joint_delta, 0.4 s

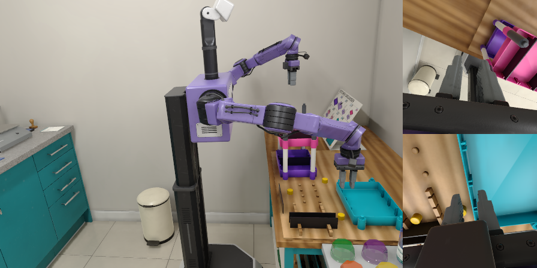R joints 95 40 64 79 -58 -81 -30, 574 -247 929, -1 0 -100, 100 1 -1, 25. L joints 115 74 90 106 -18 -144 -74, 440 361 1217, 0 -1 -100, 24 -97 1, 25. Torso joints 835. Base. Camera 232 -1342 1550, -17 93 -33, 98 15 -9

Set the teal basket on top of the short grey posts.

R479489494487484527501500 L507497497495510492506500 T496 B500500500
